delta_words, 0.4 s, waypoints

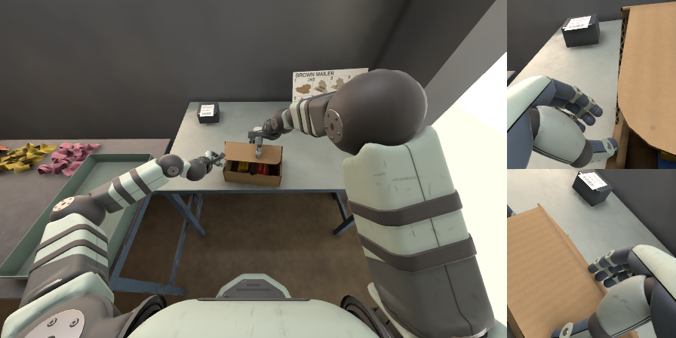R 5 461 459, -24 96 -13, -26 7 96, 70, tips 13 -2 105, 18 81 105, 3 81 105, -10 81 102. L -138 556 470, 51 79 33, 54 1 -84, 27, tips 13 -20 104, 18 -59 105, 4 -59 106, -11 -59 103. Base. Head 0 52. Camera 1433, 0 79 61, 100 0 0

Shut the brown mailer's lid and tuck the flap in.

R right 1 down 1 ccw 1 close 1t499501500i500500500m500500500r500500500 L right 2 down 12 away 1 tipaway 0 open 1t500499500i500500500 B500500500
